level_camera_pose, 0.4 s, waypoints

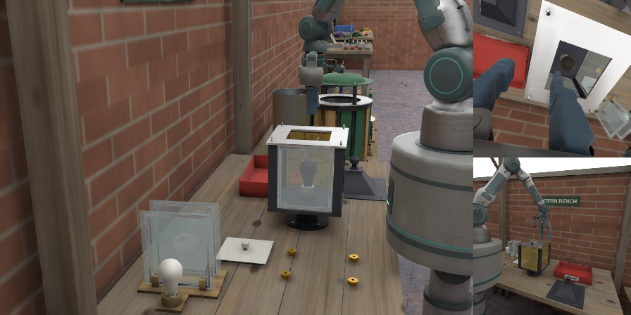R 231 332 1605, -1 100 0, -22 0 -98, 63. Base. Camera 684, 0 29 96, 100 1 0
R558583651499600500478500402063 B500500500

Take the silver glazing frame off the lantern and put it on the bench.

R558600652
